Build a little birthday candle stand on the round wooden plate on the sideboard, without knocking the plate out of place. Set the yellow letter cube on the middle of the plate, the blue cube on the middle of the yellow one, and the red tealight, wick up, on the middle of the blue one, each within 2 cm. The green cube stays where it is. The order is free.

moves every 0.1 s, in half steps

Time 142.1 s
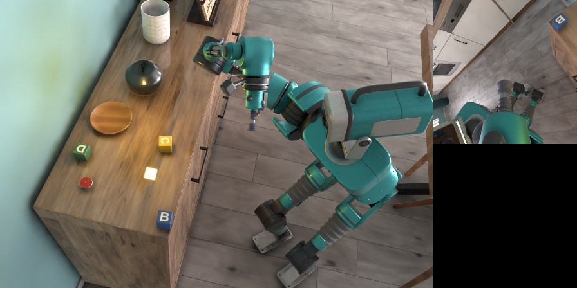C556 R535691390502574432420542543040e511705467

hold
R490510508504502501500
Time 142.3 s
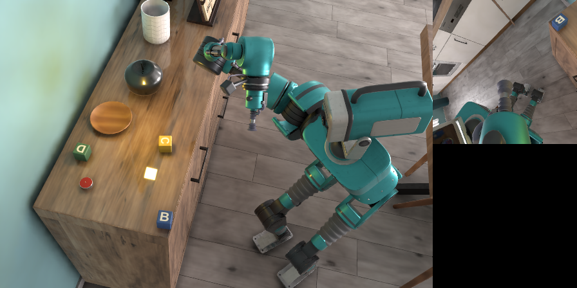C556 R534691390502574433420541543040e511705467

R473528523511504504500
R458544537519506508500
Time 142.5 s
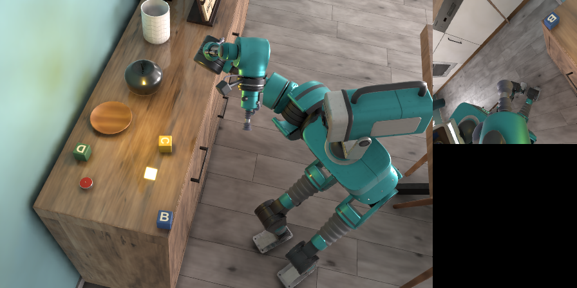C556 R531695394499577437420537546040e512707469

R447556545522508510500
R442562550524508511500
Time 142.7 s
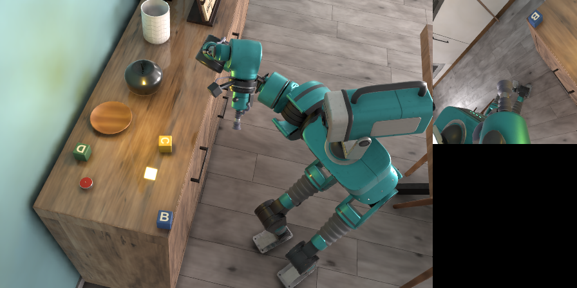C556 R525701399494582444420530552040e513710474

R441562552526510511500
R441562552526510511500
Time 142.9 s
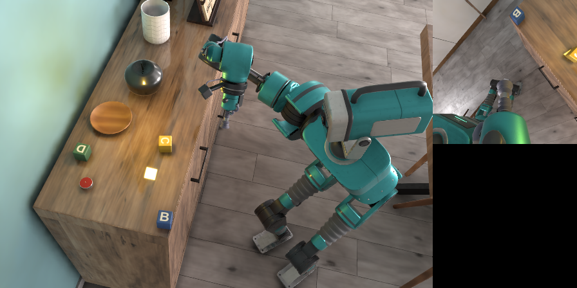C556 R518708405489587452421521557040e515713479

R441562552526510513500
R441562552524508511500
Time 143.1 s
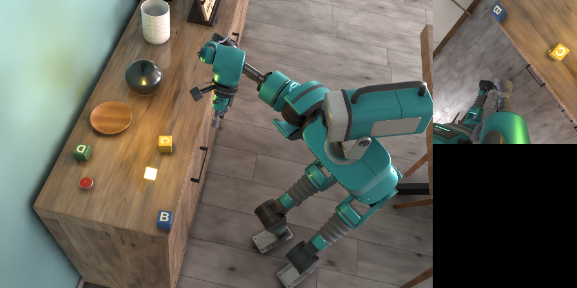C556 R512715411484591461422512561040e518716483

R442562550523508508500
R442562550520508510500
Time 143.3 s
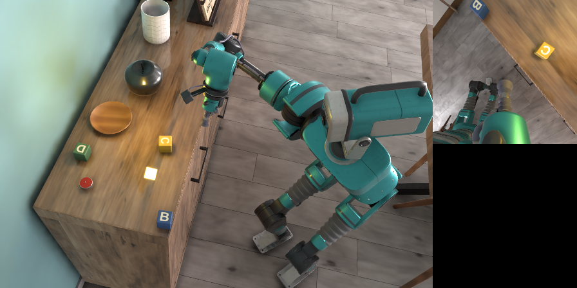C556 R505722416480593470424505564040e521718487

R442562550519506510500
R442564548520508510500
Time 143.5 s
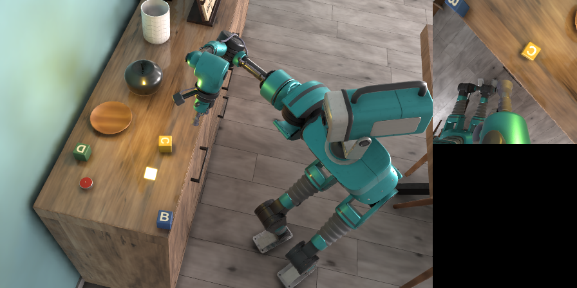C556 R499729422477594477425498566040e524720491

R445564544522510510500
R455558534524508511500
